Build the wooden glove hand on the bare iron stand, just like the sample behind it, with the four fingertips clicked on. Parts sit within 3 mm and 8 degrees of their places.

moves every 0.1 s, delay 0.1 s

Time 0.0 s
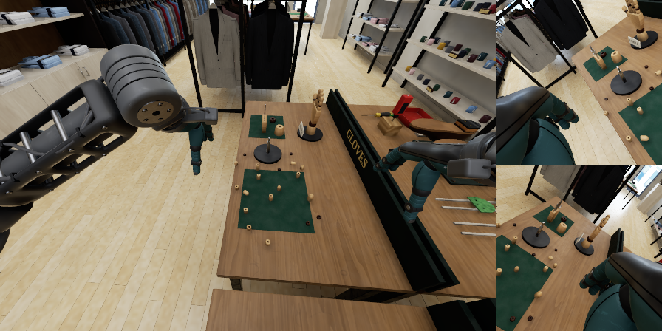C546 R571573304500600500507500600096t515488623i521606624m504606625r487607622e633570232 L471576332500600500494500400096t515512623i521394624m504394625r487393622e395565272 E504546

hold
B501500502
B503500509
B506500518
B510500528
B514500537
B517499545
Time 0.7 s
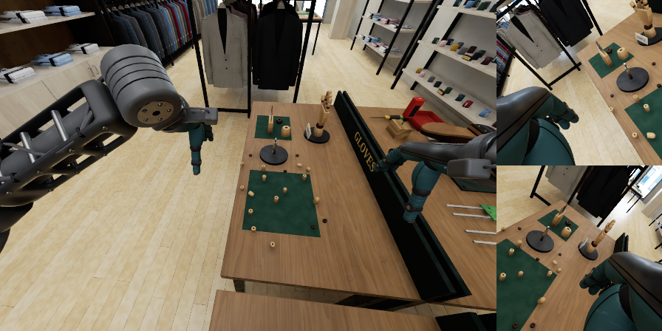C546 R570573306500600500506500600096t515488623i521606624m504606625r487607622e632570235 L470576332500600500495500400096t515512623i521394624m504394625r487393622e394564272 E504546

B520498553
B523497561
B526496567
B529495573
B531493578
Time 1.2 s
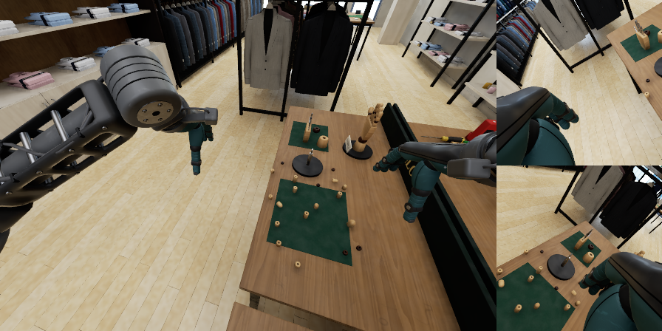C546 R571574308500600500506500600096t515488623i521606624m504606625r487607622e633570237 L471576335500600500495500400096t515512623i521394624m504394625r487393622e395565274 E504546

B532490582
B533487584
B534485586
B534483588
B532482588
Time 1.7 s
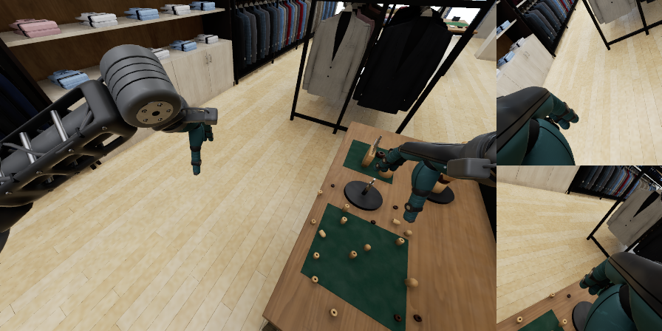C546 R570571309500600500505500600096t515488623i521606624m504606625r487607622e633568238 L470573334500600500496500400096t515512623i521394624m504394625r487393622e394562273 E504546

B530480586
B528478583
B525477580
B522478576
B519479571
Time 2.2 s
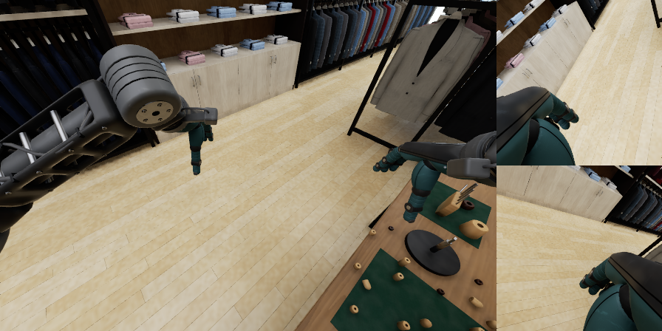C546 R569572304500600500506500600096t515488623i521606624m504606625r487607622e631569233 L468575331500600500495500400096t515512623i521394624m504394625r487393622e392564270 E504546

B517480565
B514482558
B511484551
B508486543
B506489534
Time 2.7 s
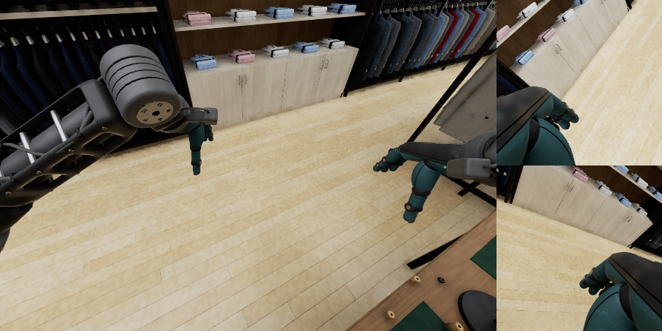C546 R570572306500600500506500600096t515488623i521606624m504606625r487607622e632569234 L470574333500600500495500400096t515512623i521394624m504394625r487393622e394563271 E504546

B504492524
B502496515
hold
hold
hold
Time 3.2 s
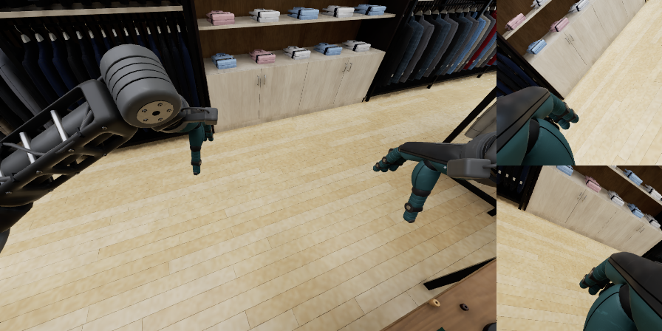C545 R570571307500600500508500600096t515488623i521606624m504606625r487607622e631568235 L470574336500600500493500400096t515512623i521394624m504394625r487393622e393563276 E504546

hold
hold
hold
hold
E493500
E474501
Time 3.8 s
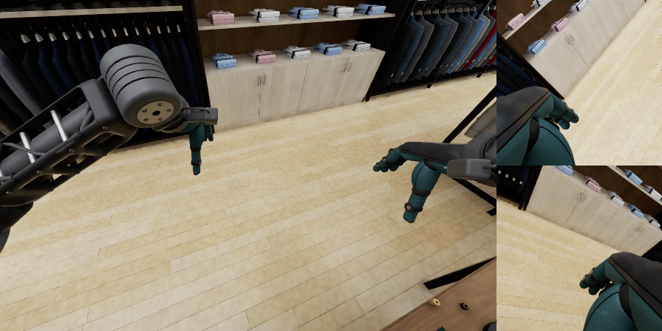C545 R570571307500600500508500600096t515488623i521606624m504606625r487607622e631568234 L470574336500600500493500400096t515512623i521394624m504394625r487393622e393563276 E504546

E445502
E412503
E382504
E358505
E341506
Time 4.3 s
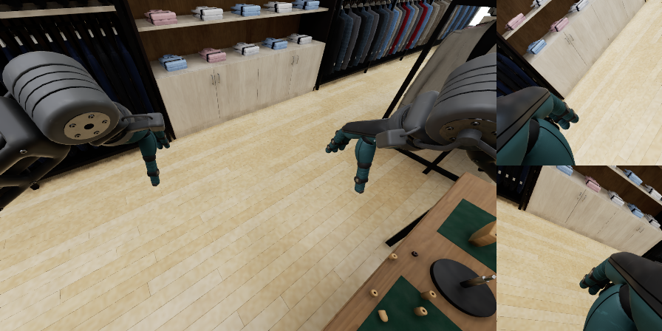C546 R549573319500600500485500599096t515488623i521606624m504606625r487607622e625570262 L446575325500600500516500401096t515512623i521394624m504394625r487393622e384564249 E487546

E333506
E334506
E344506
E362505
E388504
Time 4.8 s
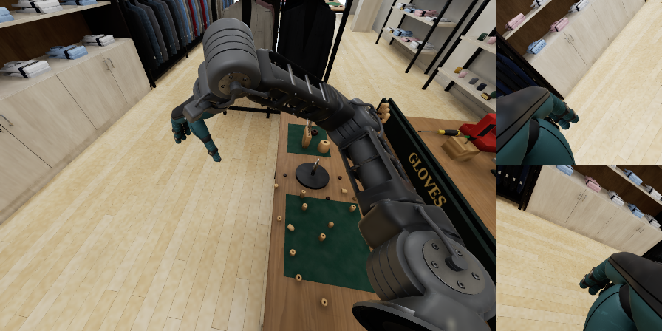C547 R471571326500600500417500556096t515488623i521606624m504606625r487607622e564567342 L397573253500600500583500444096t515512623i521394624m504394625r487393622e410562157 E439548

E420503
hold
hold
hold
hold
